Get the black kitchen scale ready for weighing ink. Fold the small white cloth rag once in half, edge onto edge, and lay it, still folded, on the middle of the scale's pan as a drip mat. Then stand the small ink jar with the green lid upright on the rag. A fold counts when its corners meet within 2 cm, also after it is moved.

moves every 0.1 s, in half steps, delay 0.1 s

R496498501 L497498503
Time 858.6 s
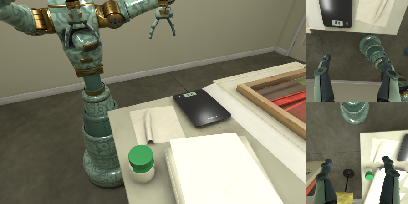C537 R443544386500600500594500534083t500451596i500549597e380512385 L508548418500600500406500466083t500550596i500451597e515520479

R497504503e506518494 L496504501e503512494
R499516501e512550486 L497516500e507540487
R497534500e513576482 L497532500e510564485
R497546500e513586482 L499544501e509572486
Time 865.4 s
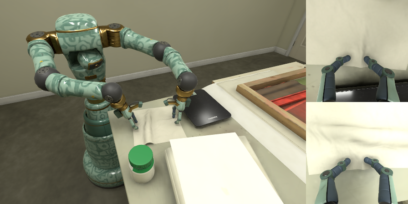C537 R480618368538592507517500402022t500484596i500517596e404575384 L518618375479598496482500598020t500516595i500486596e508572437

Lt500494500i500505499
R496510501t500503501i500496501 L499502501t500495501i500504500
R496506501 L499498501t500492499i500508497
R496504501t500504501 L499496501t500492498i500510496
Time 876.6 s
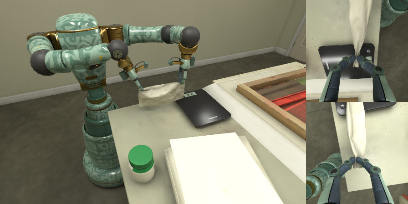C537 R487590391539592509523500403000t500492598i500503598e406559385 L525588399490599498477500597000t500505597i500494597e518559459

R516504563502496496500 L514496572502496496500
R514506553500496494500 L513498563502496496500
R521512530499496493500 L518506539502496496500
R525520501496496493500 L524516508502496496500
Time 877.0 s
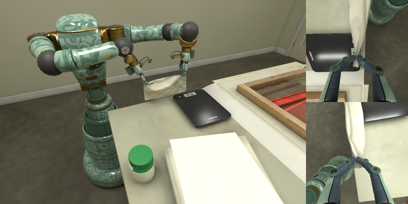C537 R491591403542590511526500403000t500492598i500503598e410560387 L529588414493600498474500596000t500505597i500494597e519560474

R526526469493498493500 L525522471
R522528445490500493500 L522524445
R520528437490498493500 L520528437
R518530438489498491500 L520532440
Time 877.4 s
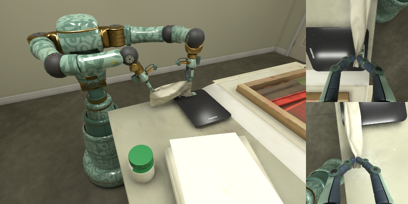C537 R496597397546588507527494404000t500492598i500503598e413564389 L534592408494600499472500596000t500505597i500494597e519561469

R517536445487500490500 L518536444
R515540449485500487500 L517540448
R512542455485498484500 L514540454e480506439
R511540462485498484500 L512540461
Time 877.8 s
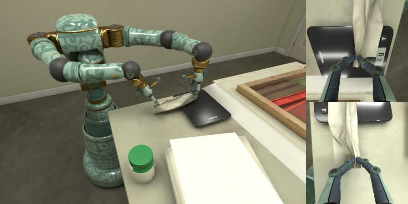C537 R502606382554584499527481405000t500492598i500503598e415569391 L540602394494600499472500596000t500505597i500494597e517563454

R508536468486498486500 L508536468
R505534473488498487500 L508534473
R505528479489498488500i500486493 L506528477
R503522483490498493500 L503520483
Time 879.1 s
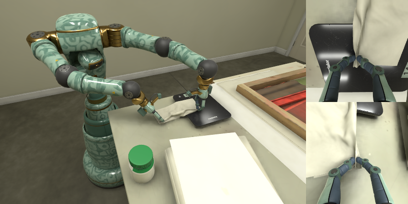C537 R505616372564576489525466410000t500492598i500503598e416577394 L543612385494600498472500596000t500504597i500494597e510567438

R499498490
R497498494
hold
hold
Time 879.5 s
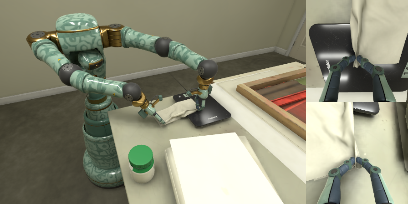C537 R506617369564576490525466409000t500492598i500503598e419576396 L543612385494600498472500596000t500504597i500494597e510567438

hold
hold
hold
R493496504
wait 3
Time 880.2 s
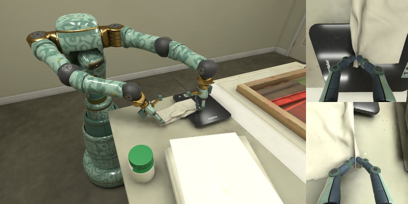C537 R506616369564576489525466410000t500492598i500503598e418576396 L543612385494600498472500596000t500504597i500494597e510567438

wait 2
R497496497
R499494493t500508496i500492495
R497492494t500499498i500503498
R493484493t500492498i500512498
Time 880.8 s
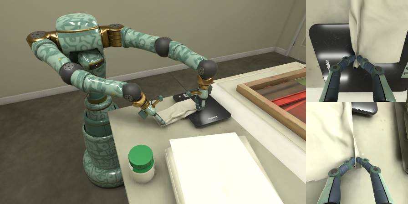C537 R506616368564576489525466410000t500492598i500503598e420576397 L543612385494600498472500596000t500504597i500494597e510567438

R486464497t500491499i500514499
R477446502t500492500e470474465 L497498503499500499500
R462434509i500506500e450466451 L507498507492500497500
R447430512503502503500t500499500i500502500e442462451 L520498512483498497500
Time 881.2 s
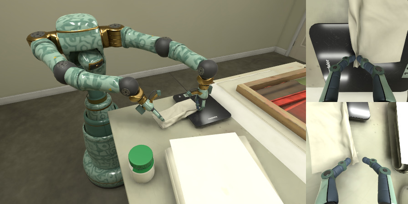C537 R504609367565576489525466410019t500484596i500514596e417573393 L543612385494600498472500596000t500504597i500494597e510567439

R428442514507502504500 L528498515476496495500
R411458516508502506500 L532498516472496494500
R402468519508504509500 L534498518469496494500
R401472520508504509500 L536498518469494494500
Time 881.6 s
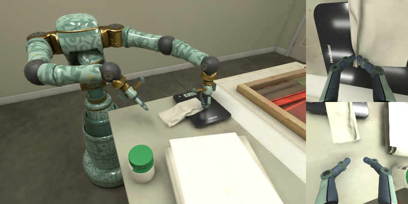C537 R487597370561579492525471408022t500483597i500516596e400566381 L551612387499598479470520593000t500504597i500493597e514568447

R402474519510504507500 L536498518469494494500
R401474518511504509500e415482484 L536498518469496494500
R399474519510504510500e418480490 L538498516470496492500
R399474519508504509500e418484495 L538498516472494494500
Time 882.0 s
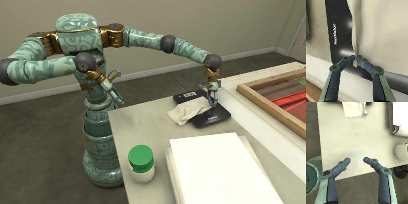C537 R468592373557582495523478405022t500483597i500516596e381562376 L559612390503591459468539586000t500504597i500493598e517570457

R401474518510504507500e416486502 L535498516470494495500
R402474516510504507500 L532498516472496494500i500513494
R401476518510504510500 L527500513477496494500
R399476516510504510500 L520500509485498495500
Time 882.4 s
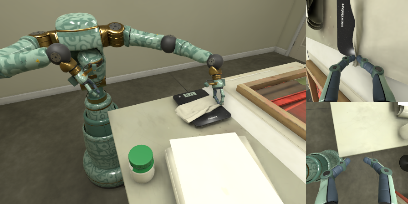C537 R444586377551586500521487403022t500483597i500516596e362559376 L568612393510579440468560573000t500504597i500493598e518571462

R401474515510504507500 L508498506492498497500
R402474516510504507500 L500498503497500500500
R409476518508504509500
R420480515507502507500 L496496501500500500500
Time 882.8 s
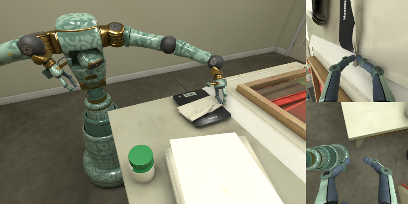C537 R423581381545589504518496402022t500483597i500516596e344557382 L570612394511576435468564570000t500504597i500493598e517573463

R442486511506502506500
R462490506
R480494502501500501500
hold
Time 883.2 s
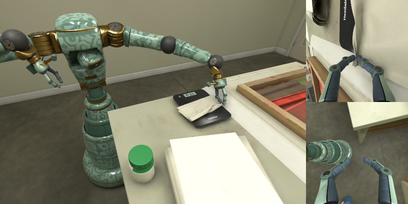C537 R412578383542590507517499401022t500483597i500516596e334556387 L570612394511576435468564569000t500504597i500493598e517573463

hold
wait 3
R500500500
hold
R500500500
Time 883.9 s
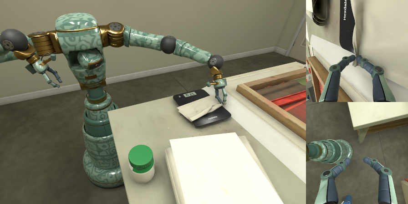C537 R412578383542591507517500402022t500483597i500516596e334556388 L570612394511576435468564570000t500504597i500493598e517573463

hold
hold
L499498496
L500496492t500496497i500509496
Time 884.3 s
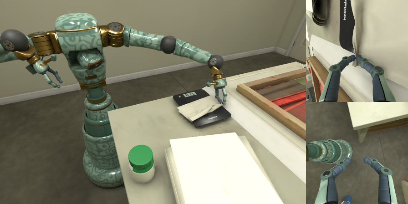C537 R412578382542591507517500402022t500483597i500516596e334556387 L570612394511576436468564570000t500504597i500493598e517573463

L502494490t500505499i500499498
L502490493t500511499i500492499
L498472504t500512500i500489500
L495454513
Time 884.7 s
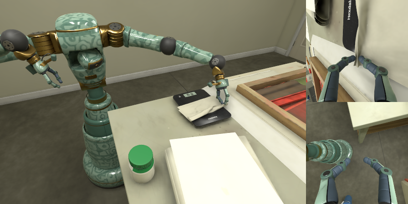C537 R412578382542591507517500402022t500483597i500516596e334556387 L571611391511576435468564570009t500510596i500491596e517573459

L494444520t500504500i500495500
L494440520
L494450517
L494464511
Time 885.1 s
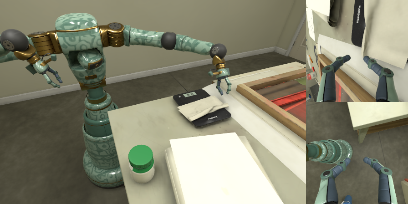C537 R412578382542591507517500402022t500483597i500516596e334556387 L571599395511575435468564569022t500517596i500484597e518568465

L497480506
L497492503
hold
hold
L483496491500496503500t500507500i500494500
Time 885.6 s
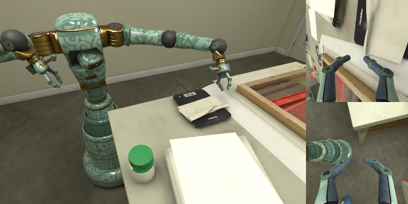C537 R412578382542591507517500402022t500483597i500516596e334556387 L571596396511576435468564569022t500517596i500484596e519567466

L467492477498492507500t500518500i500482500
L448488464496488510500t500528500i500470500
L436486453495484513500t500523500i500473500
L426484446495482515500t500515500
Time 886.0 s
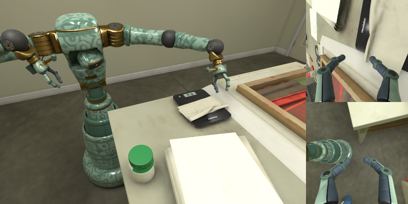C537 R412578382542591507517500402022t500483597i500516596e334556387 L564595391511575435461564567052t500532597i500470598e519567468

L421482440495480515500t500507499i500493499e500490480
Re500496500 L425484445495480515500e499492476
L433484453497484514500
L450488465497488511500
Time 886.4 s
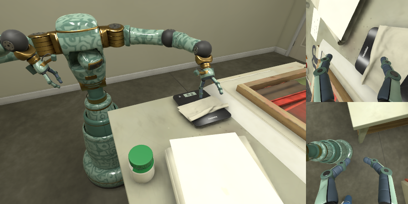C537 R412578382542591507517500402022t500483597i500516596e334556387 L549592379512575434445560558083t500548596i500452597e519566465

L467492477498492507500
L482494490498496504500
hold
hold
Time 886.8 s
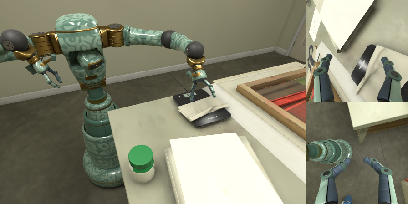C537 R412578382542591507517500402022t500483597i500516596e334556388 L541590373512574434438557554083t500548596i500452597e518566462

hold
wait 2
L500500503
hold
hold
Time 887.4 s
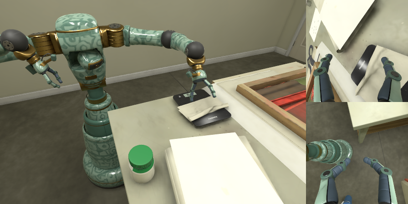C537 R412578382542591507517500402022t500483597i500516596e334556388 L541591373512574434438557553083t500548596i500452597e518566462

L499498501
hold
L497498503500498500500
L489504508501488507500
L478510515500478514500
L476514518500474517500
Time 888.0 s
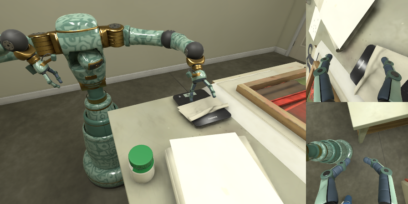C537 R412578382542591507517500402022t500483597i500516596e334556388 L540591373513575435435556551083t500548596i500452597e518566462

L474516519501472518500
L474516519502470520500
L473516518502470520500
L471516519501472521500
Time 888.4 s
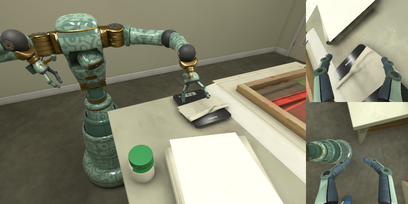C537 R412578382542591507517500402022t500483597i500516596e334556388 L535595377516577438418545536083t500548596i500452597e519566466

L473516521500472520500
L474514519501470518500
L474514519502470520500
L474516519502472520500
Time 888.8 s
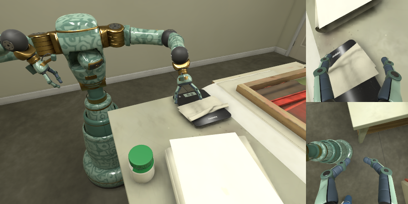C537 R412578382542591507517500402022t500483597i500516596e334556388 L530598381517580442408533519083t500548596i500452597e519567469

L474518519500472520500
L474518519500470520500
L471520519502470520500
L471522519502472520500
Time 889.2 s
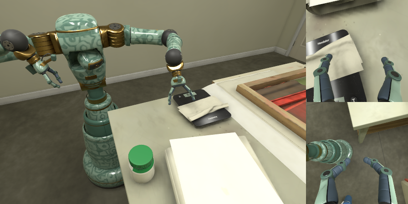C537 R412578382542591507517500402022t500483597i500516596e334556388 L524603385517583447402517496083t500548596i500452597e519567471

L473524518501472518500
L477524516501474516500
L480520514501480513500
L487512510500490508500
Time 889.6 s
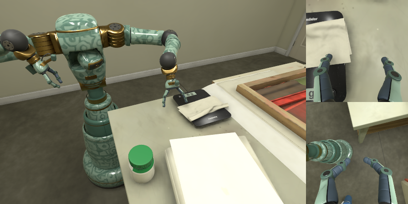C537 R412578382542591507517500402022t500483597i500516596e334556388 L519608389516586451403504475083t500548596i500452597e519568473

hold
hold
L499498501500500500500
hold
L497506500
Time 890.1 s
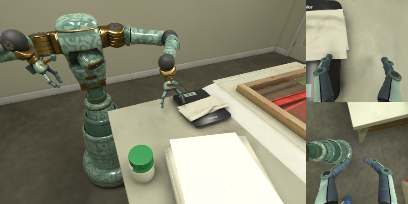C537 R412578382542591507517500402022t500483597i500516596e334556388 L518610390515587452404500471083t500548596i500452597e519569473

L497514500
L499516501
L497514503
hold
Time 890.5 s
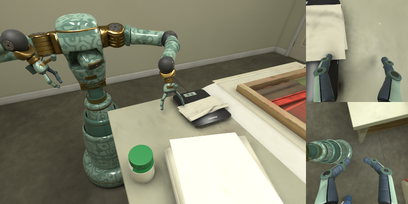C537 R412578382542591507517500402022t500483597i500516596e334556388 L517613390515587452404500471083t500548596i500452597e519569473

L499500501
hold
hold
L500500497
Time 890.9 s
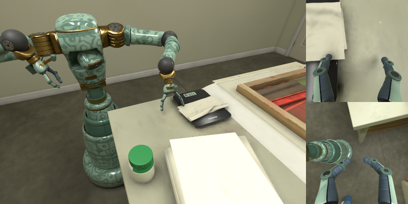C537 R412578382542591507517500402022t500483597i500516596e334556388 L517614390515587452404500471083t500548596i500452597e519570473

L502500493
L502498490e500496486
L502498490i500502501
L500500492
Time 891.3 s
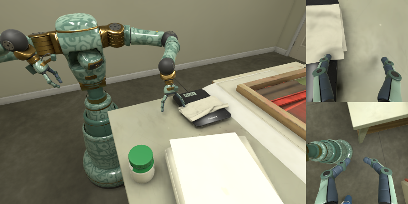C537 R412578382542591507517500402022t500483597i500516596e334556388 L518614388515587452404500471083t500548596i500451596e519570471

L502500493
hold
hold
Li500503501
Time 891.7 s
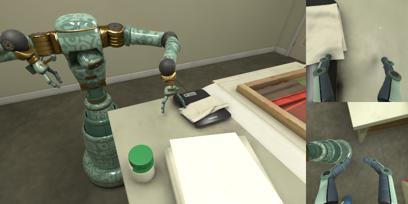C537 R412578382542591507517500402022t500483597i500516596e334556388 L518614386515587452404500471083t500548596i500451596e519570470

hold
L499496501
L499488501
L499478501
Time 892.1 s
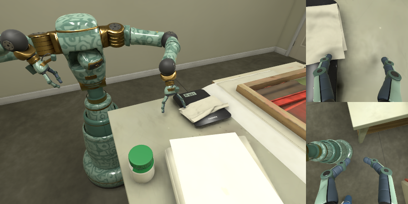C537 R412578382542591507517500402022t500483597i500516596e334556388 L518613386515587452404500471083t500548596i500452597e519570470

L499472501i500500499
L497474503i500499500
hold
L499494501i500499500
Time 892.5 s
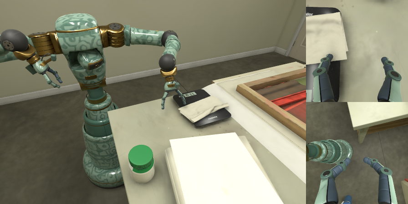C537 R412578382542591507517500402022t500483597i500516596e334556388 L518609386515587452404500471083t500548596i500453597e519568470

hold
hold
L492490486
L482480467497500500500
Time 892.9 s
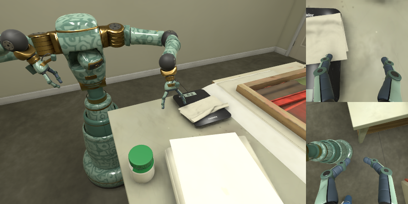C537 R412578382542591507517500402022t500483597i500516596e334556388 L518608386515587452404500471083t500548596i500453597e519568470

L474470447496500498500
L468462431494502497500
L462456420492502497500
L458452416492502497500
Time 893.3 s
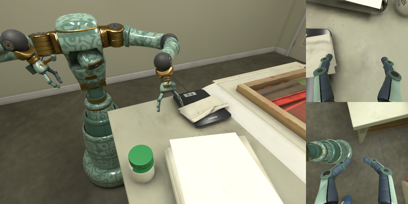C537 R412578382542591507517500402022t500483597i500516596e334556388 L513603375515585450404500472083t500548596i500453597e517569459

L457452414493502498500
L457452414493502498500e462484411
L458454413492502497500e455480413
L458458413492502497500e448480417
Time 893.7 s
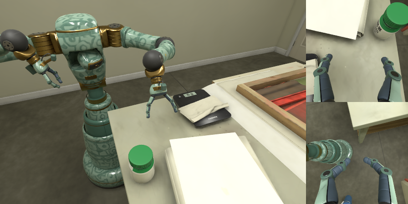C537 R412578382542591507517500402022t500483597i500516596e334556388 L503591353516581444404500473083t500548596i500453597e511567441

L454472414489502497500e442484420
L449490415489502497500
L451514425487502495500
L455532438486502497500
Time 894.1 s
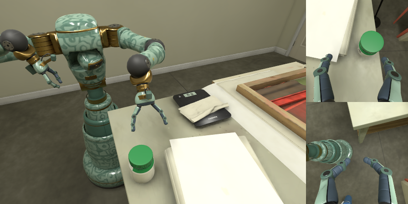C537 R412578382542591507517500402022t500483597i500516596e334556388 L495587336516577439403500474083t500548596i500453597e499564424

L468532458490502498500
L479522476493502498500
L490510490
hold
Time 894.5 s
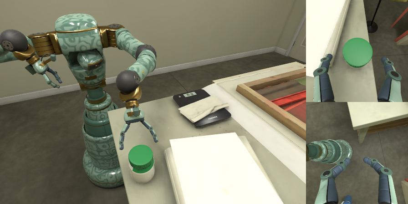C537 R412578382542591507517500402022t500483597i500516596e334556388 L487593325517572433403500476083t500548596i500453597e490567417

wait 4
L501498504
hold
L500498506
hold
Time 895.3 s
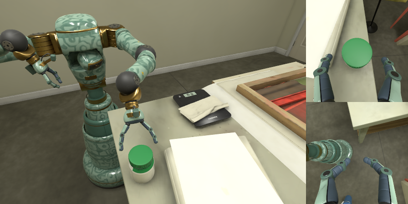C537 R412578382542591507517500402022t500483597i500516596e334556388 L487593325517572433403500476083t500548596i500453597e490568416

hold
L504512493t500496501i500505500
L509524480t500494501
L508524476t500494500
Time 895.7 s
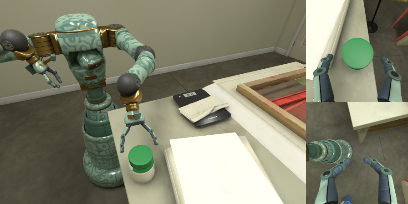C537 R412578382542591507517500402022t500483597i500516596e334556388 L488596323517572433403500476081t500547596i500455597e489568416

L505520482i500504500
L503512492t500498500i500504500
Lt500498500i500504500
Lt500502500i500504500
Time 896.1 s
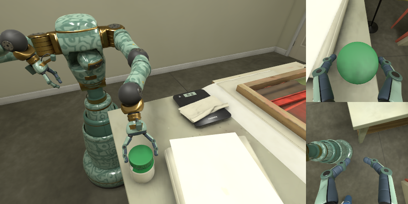C537 R412578382542591507517500402022t500483597i500516596e334556388 L489599319517572433403500476071t500541597i500460597e483569412

Li500504500
Li500504500
Li500504500
Li500504500
Li500504500
Lt500492501i500508500
Lt500483501i500520499
Lt500476499i500531494
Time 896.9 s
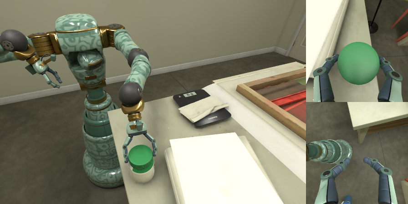C537 R412578382542591507517500402022t500483597i500516596e334556388 L489599319517572433403500476063t500540597i500467597e483569412

Lt500476498i500533492
Lt500475497i500535490
hold
L500496506t500477498
L500480506
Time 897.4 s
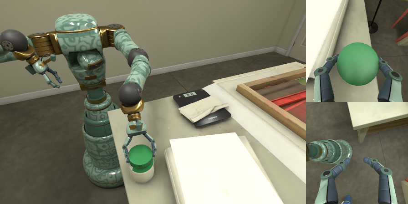C537 R412578382542591507517500402022t500483597i500516596e334556388 L489599319517572433403500476058t500537597i500468597e483569412

L500458506
L504434510
L511422520
L530438546500496500500e549478531
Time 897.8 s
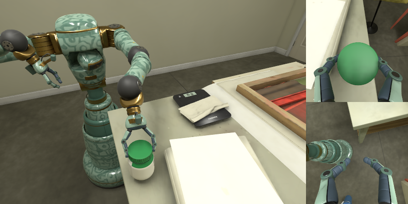C537 R412578382542591507517500402022t500483597i500516596e334556388 L489592319517572433403501476059t500537597i500468597e484566412

L551464570500494500500e575490550
L563482583500494500500e581502567
L565492588500494500500e573506571
L565498588500494500500e565508576
